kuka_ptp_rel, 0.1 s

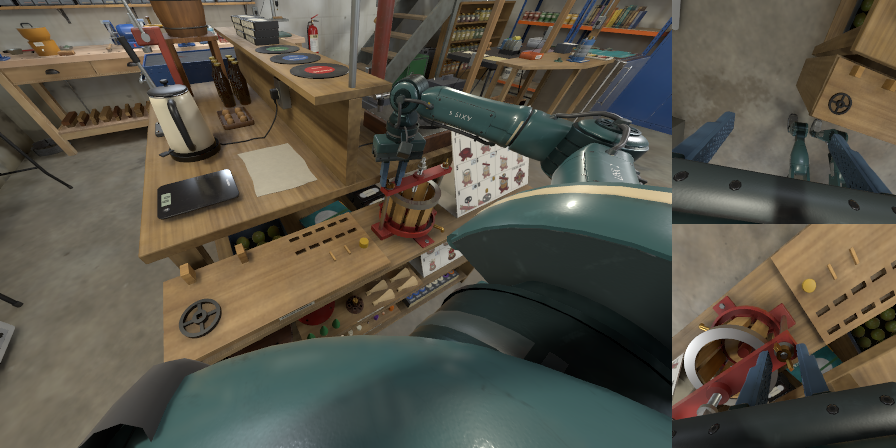R joints 72 79 -67 98 -93 95 47, 416 -452 212, 0 0 -100, 48 88 0, 30. L joints 132 49 -116 81 -65 101 -152, 482 332 408, 0 0 -100, 0 -100 0, 110. Torso joints 376. Base. Head -35 46. Camera 95 -46 564, 56 -40 -72, -58 -82 0

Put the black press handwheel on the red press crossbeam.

R: PTP_REL {A1 0.84, A2 -0.39, A3 0.66, A4 0.26, A5 0.32, A6 1.49, A7 -0.35}
